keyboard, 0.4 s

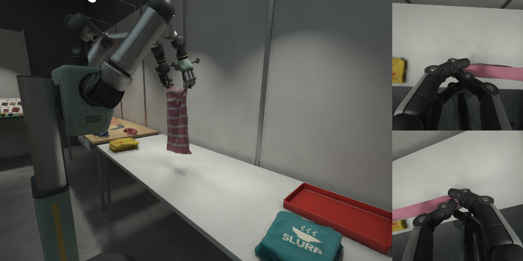R -37 -18 1115, 25 94 23, 49 8 -87, 1, tips 0 -10 144, 23 -6 141, 0 9 148, -23 -3 144. L -182 -17 1288, 25 94 22, 64 1 -77, 0, tips 0 3 142, 23 10 141, 0 -12 149, -23 11 141. Base. Camera 533, 0 22 98, 100 -1 0

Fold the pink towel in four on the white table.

R> a1 w3 x1 L> a1 f1 w3 B 0 0 -0.1
